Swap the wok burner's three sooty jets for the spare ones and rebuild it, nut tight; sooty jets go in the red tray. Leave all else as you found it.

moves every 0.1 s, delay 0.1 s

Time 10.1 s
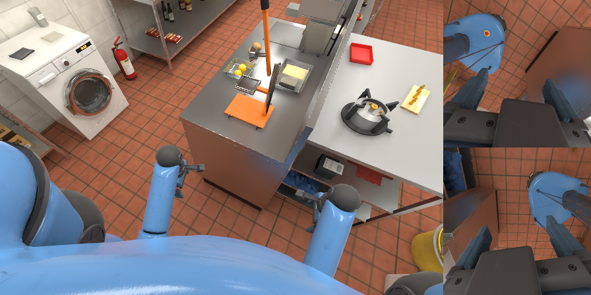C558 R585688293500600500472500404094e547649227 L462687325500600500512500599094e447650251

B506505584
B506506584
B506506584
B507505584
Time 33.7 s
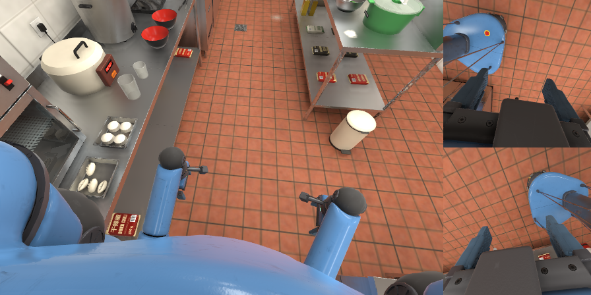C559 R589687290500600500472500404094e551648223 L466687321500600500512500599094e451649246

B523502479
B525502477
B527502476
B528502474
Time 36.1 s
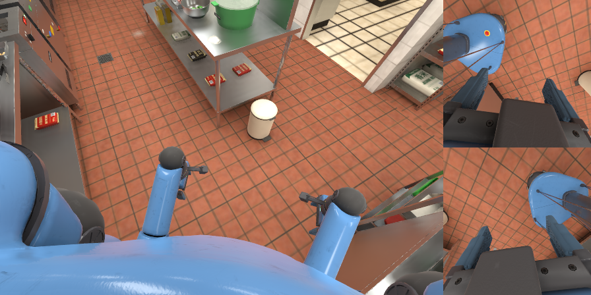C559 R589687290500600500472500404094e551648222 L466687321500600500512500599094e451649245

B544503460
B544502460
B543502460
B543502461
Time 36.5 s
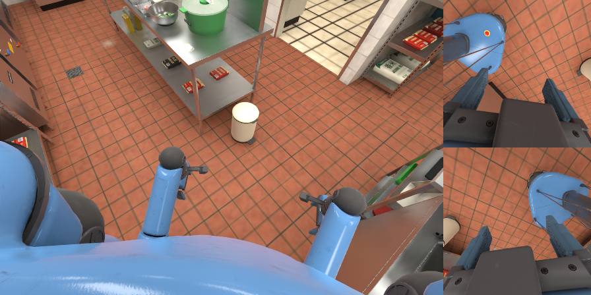C559 R589687290500600500472500404094e551648222 L467687321500600500512500599094e451649246

B542502461
B541502462
B540502463
B540502464
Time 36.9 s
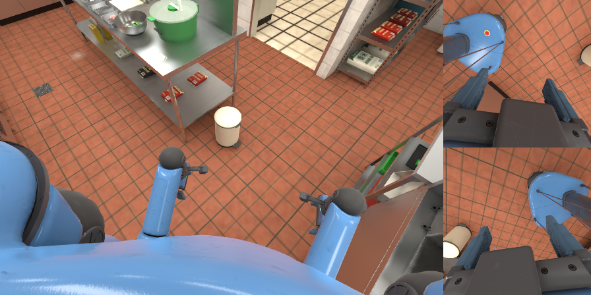C559 R589687290500600500472500404094e551648222 L466687321500600500512500599094e451649245

B539502465
B537503466
B536503467
B535502468
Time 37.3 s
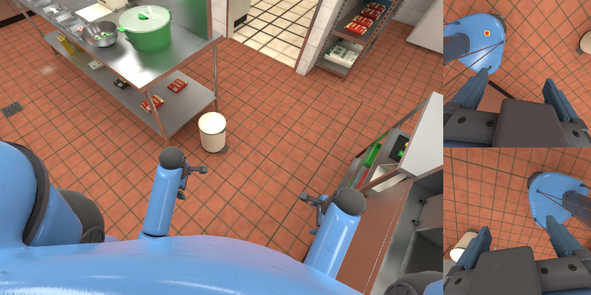C559 R589687290500600500472500404094e551648222 L466687321500600500512500599094e451649245

B533501469
B532502470
B531502472
B529502474
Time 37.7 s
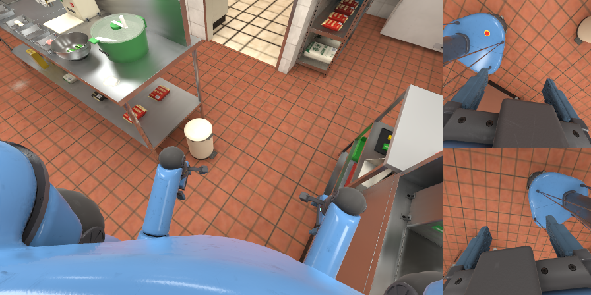C559 R589687290500600500472500404094e550648222 L466687321500600500512500599094e451649246

B527502475
B525502476
B523501478
B522501480
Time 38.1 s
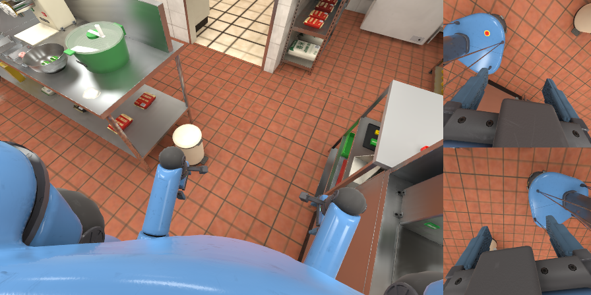C559 R589687290500600500472500404094e551648222 L466688321500600500512500599094e451649245

B520502482
B518502484
B516501486
B514501487
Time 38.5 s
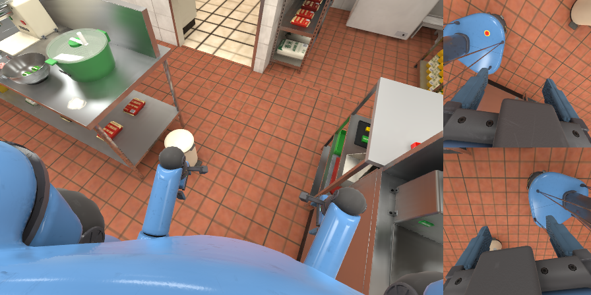C559 R589687290500600500472500404094e551648222 L466687321500600500512500599094e451649245

B512501489
B510501491
B507500493
B505500495
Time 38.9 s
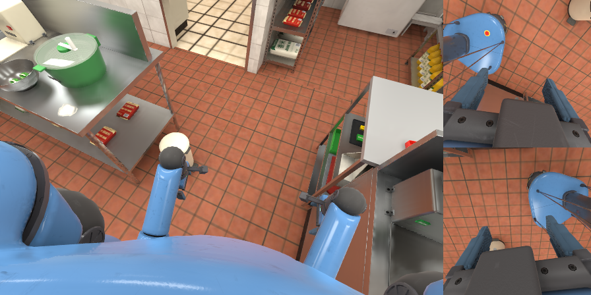C559 R589687290500600500472500404094e551648222 L466687321500600500512500599094e451649245

B503500497
hold
hold
hold
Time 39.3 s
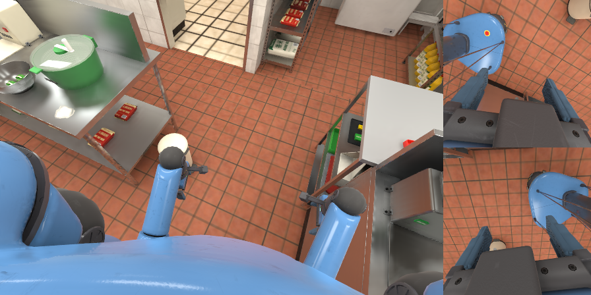C559 R589687290500600500472500404094e551648222 L466687321500600500512500599094e451649245

hold
B502500499
B503500499
B505501499
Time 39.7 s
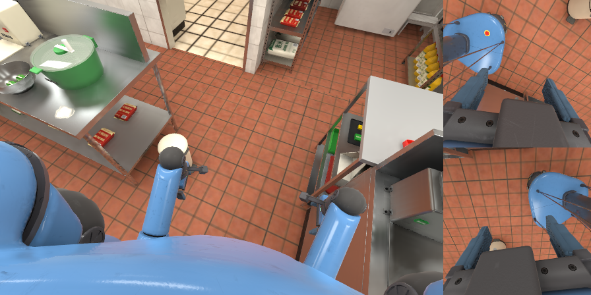C559 R589687290500600500472500404094e551648223 L466687321500600500512500599094e451649246

B506501499
B508501498
B509501497
B510501497
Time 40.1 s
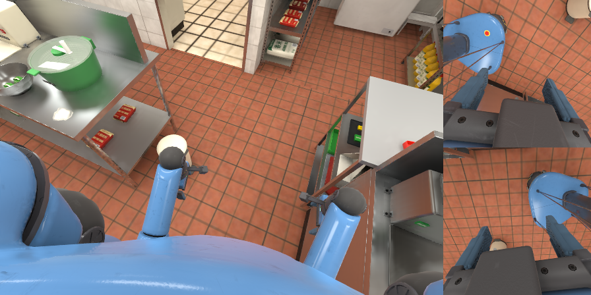C559 R589687290500600500472500404094e551648222 L466687321500600500512500599094e451649246

B511501497
B513502497
B515502496
B516502495
